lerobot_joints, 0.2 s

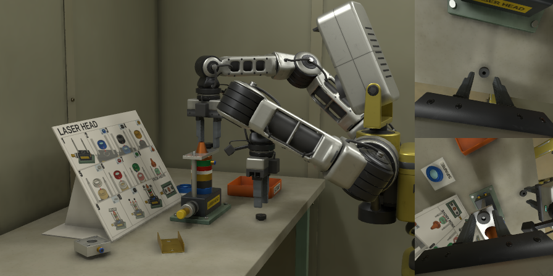R joints 135 4 -128 62 -36 89 143, 490 -42 189, 0 0 -100, -98 20 0, 37. L joints 121 17 -105 113 117 -75 85, 326 11 52, -1 0 -100, -5 -100 0, 42. Torso joints 228. Base. Camera -50 1498 441, 33 -93 -14, -94 -33 0
{"right_j1.pos": 135.4, "right_j2.pos": 3.7, "right_j3.pos": -127.8, "right_j4.pos": 62.0, "right_j5.pos": -35.5, "right_j6.pos": 89.2, "right_j7.pos": 143.0, "right_grip.pos": 34, "left_j1.pos": 121.4, "left_j2.pos": 16.8, "left_j3.pos": -105.3, "left_j4.pos": 112.7, "left_j5.pos": 116.8, "left_j6.pos": -74.7, "left_j7.pos": 85.0, "left_grip.pos": 38, "t1.pos": 228.2, "forward.pos": 0.0, "left.pos": 0.0, "turn_left.pos": 0.0}

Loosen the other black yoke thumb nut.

{"right_j1.pos": 135.2, "right_j2.pos": 3.9, "right_j3.pos": -127.4, "right_j4.pos": 62.1, "right_j5.pos": -36.0, "right_j6.pos": 89.3, "right_j7.pos": 141.3, "right_grip.pos": 0, "left_j1.pos": 121.4, "left_j2.pos": 16.8, "left_j3.pos": -105.3, "left_j4.pos": 112.7, "left_j5.pos": 116.8, "left_j6.pos": -74.7, "left_j7.pos": 85.0, "left_grip.pos": 38, "t1.pos": 228.2, "forward.pos": 0.0, "left.pos": 0.0, "turn_left.pos": 0.0}
